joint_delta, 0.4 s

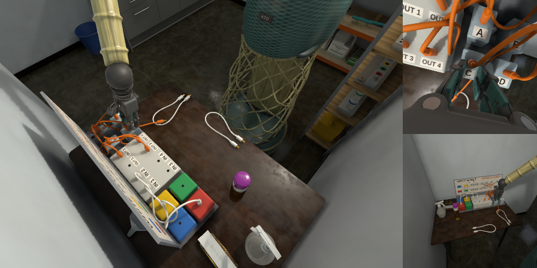R joints 121 25 27 101 104 37 -117, 802 -213 108, 20 -3 -98, -9 -100 1, 27. Torso joints 661. Base. Camera 951 336 801, -36 -35 -86, -65 76 -4

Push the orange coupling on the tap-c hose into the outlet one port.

R532501486541492493523500 T501 B500500500
